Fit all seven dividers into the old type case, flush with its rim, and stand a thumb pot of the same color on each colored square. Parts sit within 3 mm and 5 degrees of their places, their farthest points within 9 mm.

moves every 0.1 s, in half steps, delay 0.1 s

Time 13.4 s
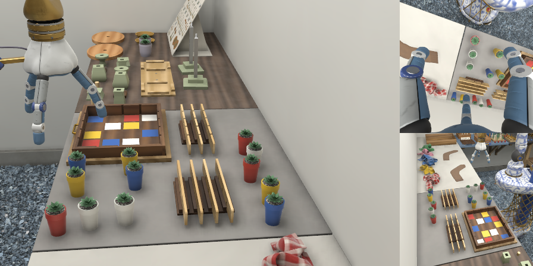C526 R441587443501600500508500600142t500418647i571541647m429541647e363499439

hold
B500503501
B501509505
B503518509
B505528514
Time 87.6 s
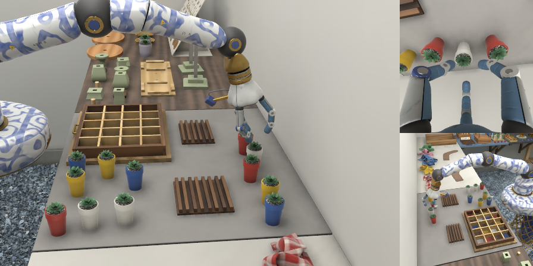C526 R542633528531595500547485587051t500467647i529517646m471516647e444557513

hold
hold
hold
R495510498
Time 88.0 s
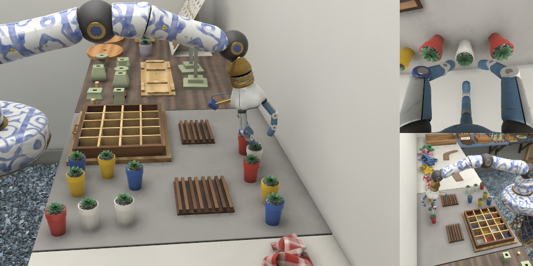C526 R543634528531595500546485587051t500467647i529517646m471516647e445559513

R492520495
R492532497
R496540500
R498538501
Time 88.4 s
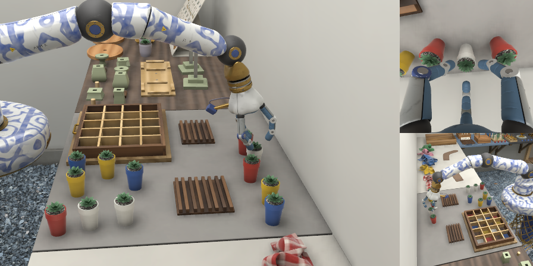C526 R542638527532595500546485587051t500467647i529517646m471516647e445558512

R500530500
R500514500
R500504500
hold
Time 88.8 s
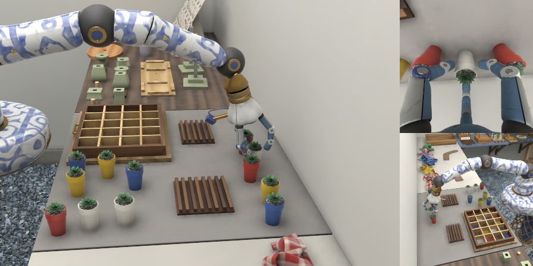C526 R542644528531595500546485587051t500467647i529517646m471516647e446561512

hold
R500500500t500505500i496498500m505498500
R500502500
Rt500505500i496498500m505497500
R500502500t500501500i496498500m500499500
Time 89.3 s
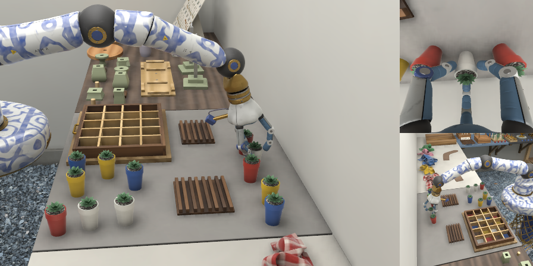C526 R542645528532595500546485587044t500471647i526515646m474516647e446562512

Rt500503499i497498499m504497498
R500498500t500507497i493496497m509494496
R500488500t500509497i491494496m513493495
R496476501
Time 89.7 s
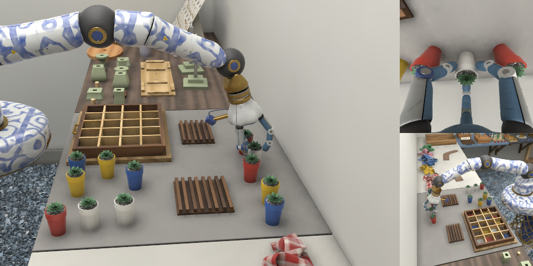C526 R542645528531595500546485587040t500472646i525514646m475515646e446562512

R484452515m511493496
R467432530i490496496m510493496
R440434555
R419448574501500502500
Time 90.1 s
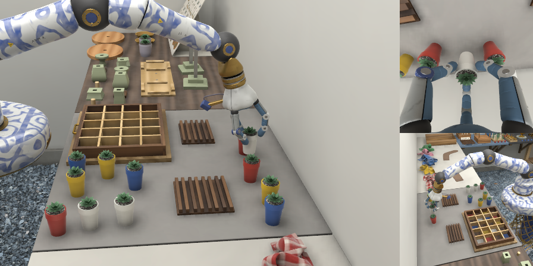C526 R537634532532595500546484587040t500472646i525514646m476514646e442552513

R408466585
R405478588500500504500
R404488591
R402494591
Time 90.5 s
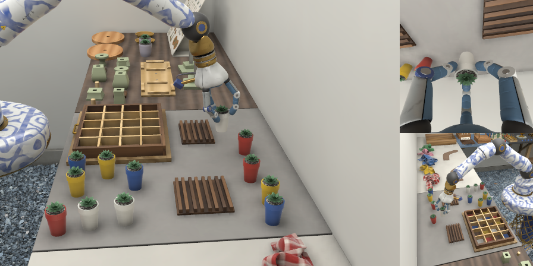C526 R517627550531595500547485587040t500472646i524514646m476514646e431533520

R402498591501500504500
R403498589
R405500588500500504500
R404500591
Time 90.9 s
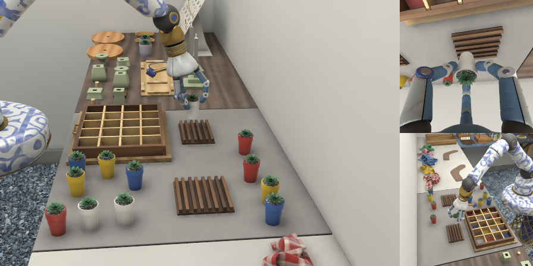C526 R495627569530595501547485587040t500472646i524514646m476514646e420524530

R404502591
R405502588501500502500
R408504585501500504500
R416508577
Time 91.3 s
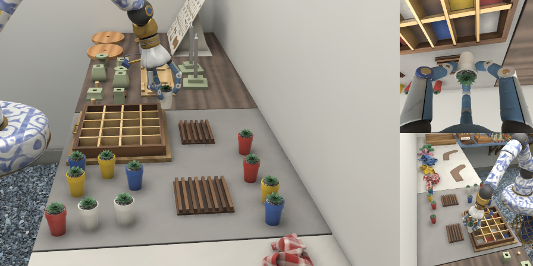C526 R474628588528596501547485587040t500472646i524514646m476514646e410520540

R437514559
R459518539
R480514521
R494508507
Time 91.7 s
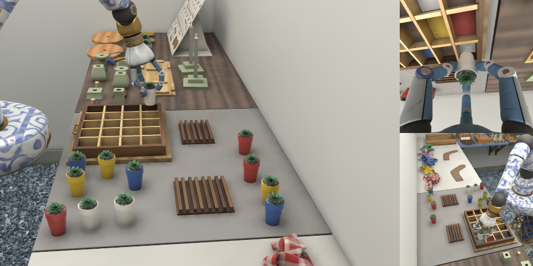C526 R462631599528596501547486587040t500472646i524514646m476514646e405521548

R500504500
hold
hold
hold
R502512495
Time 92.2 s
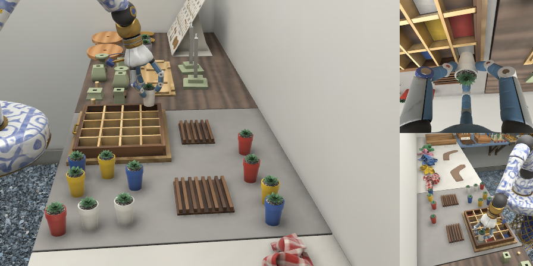C526 R462632599527596501547486587040t500472646i524514646m476514646e405521548

R504526494
R503538497
R501544497
R499538498
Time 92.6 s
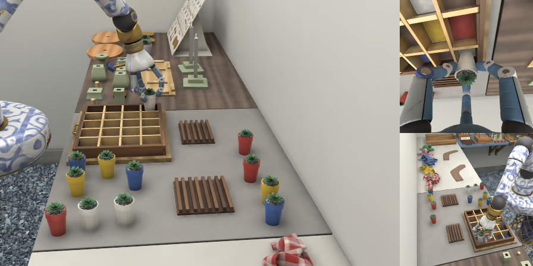C526 R462637599527596501547486587040t500472646i524514646m476514646e406523550

R500524500
R498510501
hold
hold
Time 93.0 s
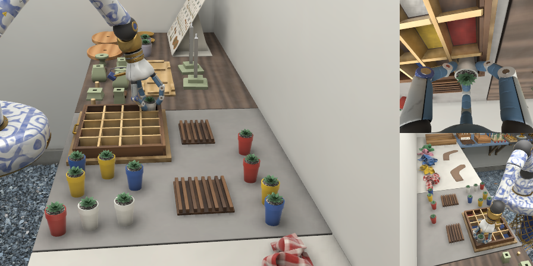C526 R462643599527596501547486587040t500472646i524514646m476514646e408526552

hold
R500500500t500504499i496498499m505497499
R500502500t500501500i499500500m501500500
R500500500t500499500i501500500m499500500
R500498500t500498500i501501500m499500500
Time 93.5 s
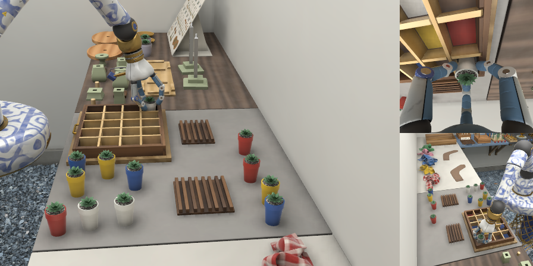C526 R462643599527596501547486587041t500472646i525515646m475515647e408526553

R500494500t500497500i502501500m498500500
R499484498t500496500m498501500
R499466498
R503450497
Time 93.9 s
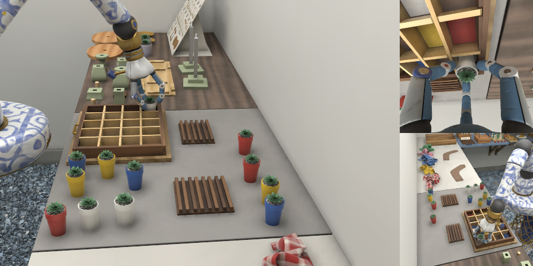C526 R462640599527596501547486587047t500468647i527515646m473516647e407525552

R513450491t500499500
R531460480i501501500m499500500
R560474460498498501500
R586486439498494501500
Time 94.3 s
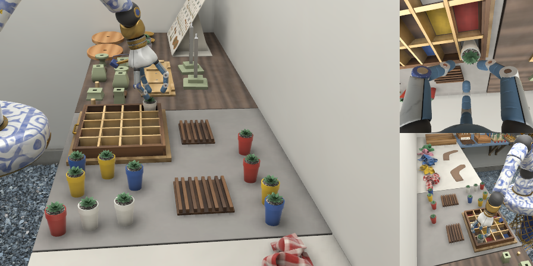C526 R467631596527596501547486587049t500467647i528516646m472516647e407521547

R600496427500492500500
R606498425502492499500
R606500425500492500500
R606500425500492500500
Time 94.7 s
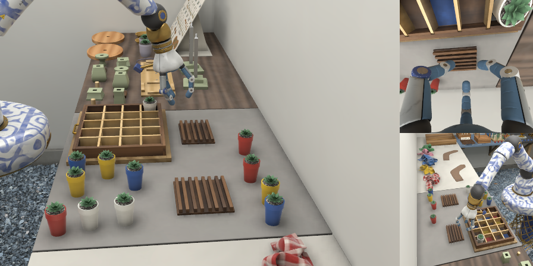C526 R489630581527596502542486590049t500467647i528516646m472516647e417524538

R607500422500492500500
R606500425500492500500
R606502425500492500500
R606504425501492497500
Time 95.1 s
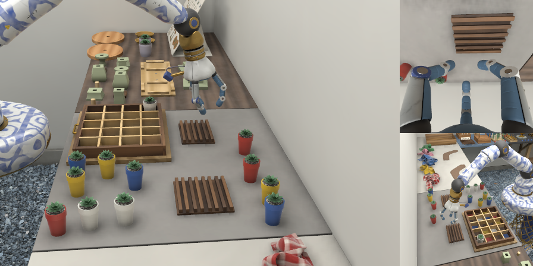C526 R512630565525597503536487592049t500467647i528516646m472516647e430534528

R602506426501492497500
R593508434499494498500
R571514451499496498500
R548516469
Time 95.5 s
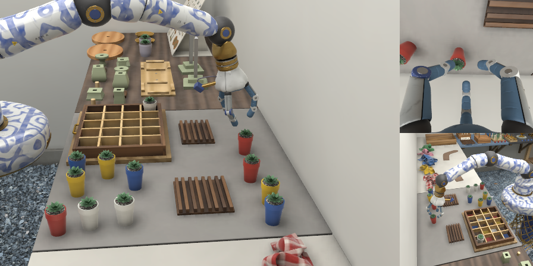C526 R533632550525597505532487594049t500467647i528516646m471516647e441552521

R524512484
R509510496
hold
hold
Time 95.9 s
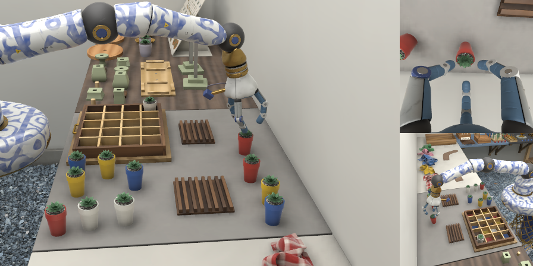C526 R538634547526597505531487594049t500467647i528516646m472516647e445562521

hold
R495508498
R490518495
R492528495
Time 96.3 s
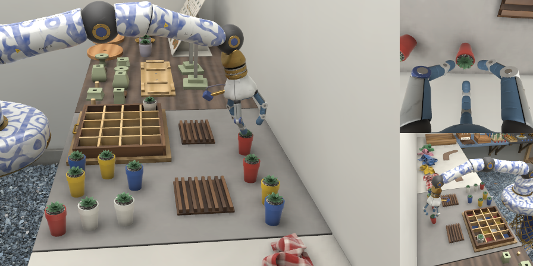C526 R537636547526596505531487594049t500467647i528516646m471516647e445561521

R497536499
R500536500
R500530500
R498516501
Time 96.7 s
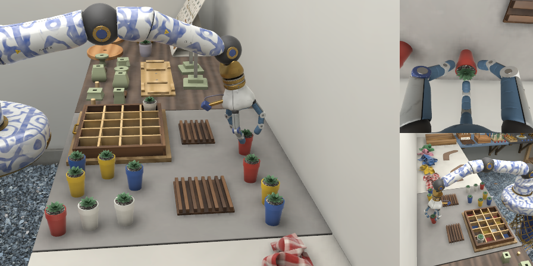C526 R537643546526596505531487594049t500467647i528516646m471516647e445562520

hold
hold
hold
R500500500t500505500i496498500m505498500
R500502500
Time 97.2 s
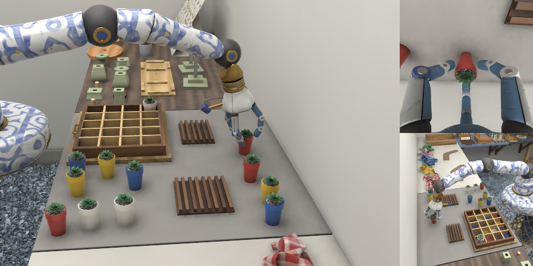C526 R537644547526596505531487594049t500467647i528516646m472516647e445563520

Rt500505500i496498500m505497500
R500502500t500501500i500499500m502499499
R500500500t500503499i496497499m505496498
R500498500t500507498i491495497m510494496
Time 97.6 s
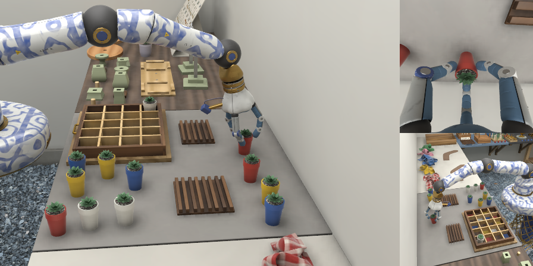C526 R537645547526596505531487594042t500471647i526515646m475515647e445563520

R500488500t500508497i489494496m511493496
R496476501t500508497i490495496
R484448508500498500500
R469426519500494500500
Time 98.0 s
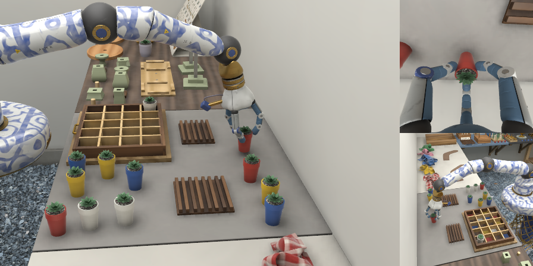C526 R536641547526596505531487594039t500472646i524514646m476514646e445562520

R439424536500490500500
R411436552499486503500e450394493
R395454560500482504500e445404497
R390472564500478504500e445420506
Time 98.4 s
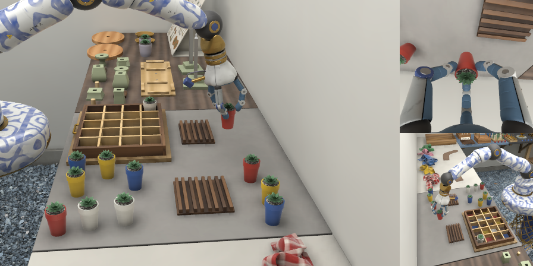C526 R521626555525596507523487597039t500472646i524514646m476514646e437542519

R387484567500474504500e446432510
R385492568499474503500e450444511
R384496566499474503500e453452512
R385498568500472504500e456460515
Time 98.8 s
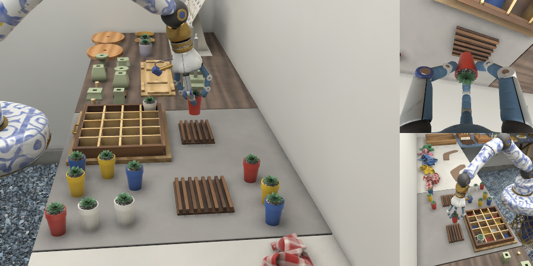C526 R497624569523597510505488599039t500472646i524514646m476514646e425526521

R387500567500472504500
R387500567500474504500
R386500565499476503500
R388500565501478502500
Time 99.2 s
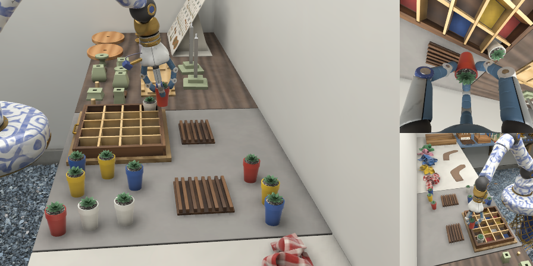C526 R472624583519597514486489598039t500472646i524514646m476514646e415518524

R395506562501482502500
R409514554501484502500
R439528536501490502500
R469538519501496502500
